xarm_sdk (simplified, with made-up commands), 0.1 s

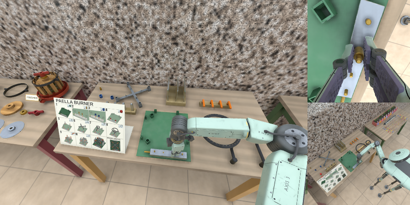R 588 214 55, 0 1 -100, -96 -28 0, 15. Base. Camera 250 256 785, 69 12 -72, 14 -99 -3
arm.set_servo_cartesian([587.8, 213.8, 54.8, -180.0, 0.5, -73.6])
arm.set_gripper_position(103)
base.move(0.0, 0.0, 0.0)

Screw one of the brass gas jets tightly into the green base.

arm.set_servo_cartesian([588.9, 213.3, 53.8, -180.0, 0.2, -72.4])
arm.set_gripper_position(3)
base.move(0.3, 0.2, 0.0)
